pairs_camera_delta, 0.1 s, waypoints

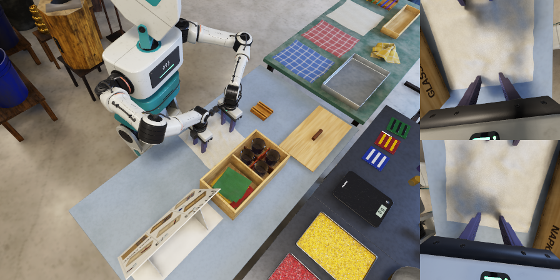R -53 32 1391, -4 54 84, 66 64 -39, 52. L 91 -74 1466, -3 54 84, -66 -64 39, 52. Base. Camera 1211, 4 -54 -84

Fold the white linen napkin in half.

R: position x=+0 y=+2 z=+3 rotation rx=+0.0 ry=+0.1 rz=+0.0 | L: position x=+0 y=+0 z=+1 rotation rx=+0.0 ry=+0.3 rz=+0.4 | base forward=+0 left=+0 turn_left=+0.0
